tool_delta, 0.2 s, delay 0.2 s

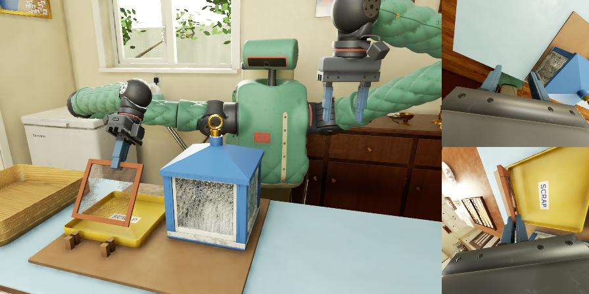R -274 281 735, -17 81 -56, 23 59 78, 5. L 259 133 630, 0 100 0, -100 0 4, 56. Camera 455, 0 30 95, 100 1 0

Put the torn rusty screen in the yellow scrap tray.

R500509499503500500495
